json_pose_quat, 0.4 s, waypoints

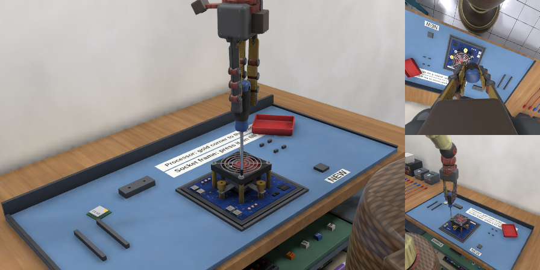R 420 162 257, 0 0 -100, -57 82 0, 31. Camera -304 622 596, 80 -41 -43, -48 -88 -4
{"arm": {"position": [0.420, 0.162, 0.257], "rotation": [0.001, -0.298, 0.955, 0.001], "gripper": 0.031}}

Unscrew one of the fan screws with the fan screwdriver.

{"arm": {"position": [0.420, 0.162, 0.253], "rotation": [0.003, -0.300, 0.954, 0.002], "gripper": 0.022}}
